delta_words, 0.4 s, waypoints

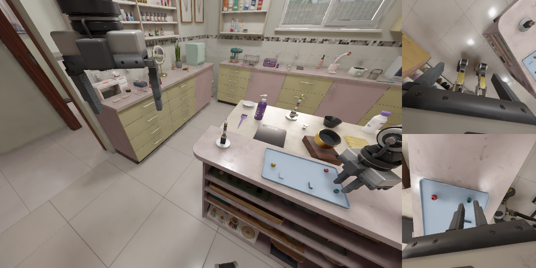R 468 412 234, 0 100 0, 1 0 -100, 21. L -148 128 249, 0 100 0, 99 0 11, 110. Base. Camera 1194, 0 64 77, 100 0 0

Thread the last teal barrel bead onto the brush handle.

R right 2 down 29 near 1 tipaway 0 L right 0 B500500500
